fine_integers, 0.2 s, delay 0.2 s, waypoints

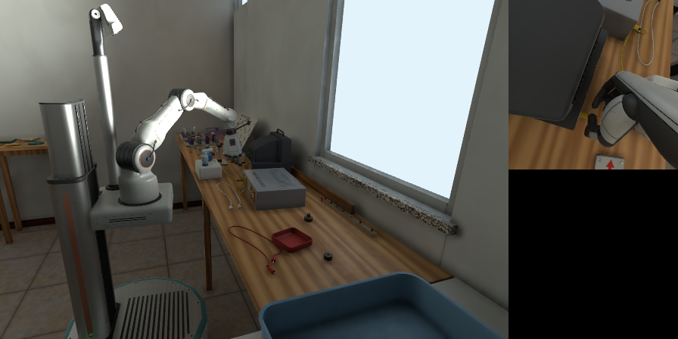R 590 530 855, 28 50 -82, -12 -83 -55, 6, tips 23 46 155, 25 84 157, 9 64 91, -14 60 81, -32 58 73. Base. Camera 240 -1221 1358, 23 93 -30, 97 -24 2
59048,52969,85457,-25444,2692,-3221,626,2288,4641,15470,2540,8424,15652,921,6371,9052,-1413,6015,8061,-3166,5832,7329,0,0,0

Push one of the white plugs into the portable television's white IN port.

55912,44339,88197,-25808,3647,-3010,1081,2335,4400,15472,2489,8950,15624,922,6207,10316,-1414,5775,8748,-2978,5459,8137,5,18,-1
